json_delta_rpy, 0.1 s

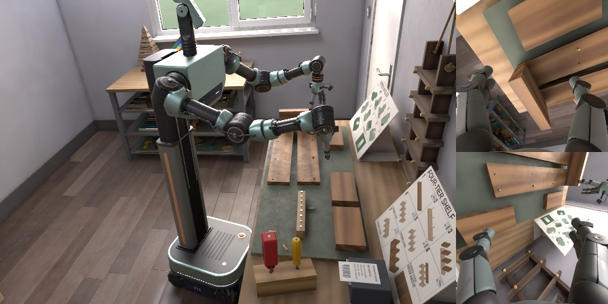R 656 -33 1075, -9 69 -72, -22 69 69, 126, tips 0 -72 146, 12 71 147, -12 71 147. L 489 484 973, 0 1 -100, -18 -98 -1, 126, tips 0 72 145, 12 -71 147, -12 -71 147. Base. Camera 913 -1286 1784, -42 75 -51, 89 44 -10

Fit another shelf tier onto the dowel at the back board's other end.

{"left": {"position": {"x": 7.5, "y": -6.4, "z": -4.4}, "rotation": {"roll": -0.3, "pitch": 0.1, "yaw": -4.2}}}
